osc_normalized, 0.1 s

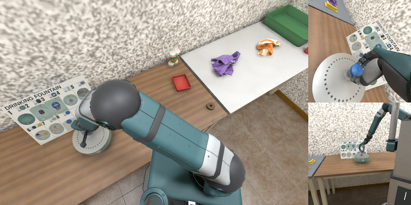R 180 579 160, 0 0 -100, 23 97 0, 37, tips 14 19 124, 21 72 125, 4 70 125. Base. Camera 4 183 923, 46 7 -88, 15 -99 0

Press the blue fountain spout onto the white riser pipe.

[0.000, -0.003, -0.026, 0.000, 0.000, 0.000, 0.54, 0.000, 0.000, 0.000, 0.000, 0.000, 0.000, 0.000, 0.000, 0.000, 0.000, 0.000, 0.000]
